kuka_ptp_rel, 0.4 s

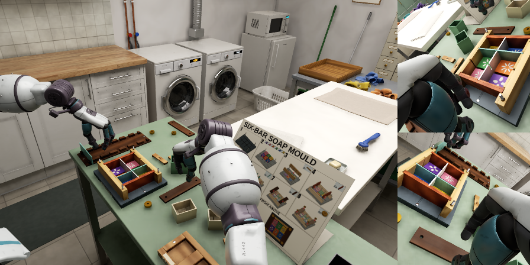R joints 124 59 -72 104 109 -72 -28, 722 -207 101, 0 0 -100, 29 96 0, 16, tips 21 32 153, 23 83 155, 8 54 93. L joints 147 65 -99 122 97 -56 9, 657 182 102, -1 -2 -100, -66 75 -1, 14, tips 21 -41 153, 34 -75 154, 9 -75 155. Torso joints 256. Base. Camera 116 -646 728, 72 46 -52, 56 -83 4

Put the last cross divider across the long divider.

R: PTP_REL {A1 -0.78, A2 -0.55, A3 -0.25, A4 0.55, A5 -0.47, A6 0.91, A7 -0.20}
R: GRIP(15.0)
R: SET_thumb({thumb_x -0.5, thumb_y -1.4, thumb_z 1.0})
R: SET_index({index_x -0.4, index_y 2.6, index_z 0.9})
R: SET_middle({middle_x 0.0, middle_y 0.5, middle_z 1.3})
L: PTP_REL {A1 1.63, A2 8.99, A3 -0.37, A4 5.12, A5 -14.85, A6 -8.25, A7 24.73}
L: GRIP(13.5)
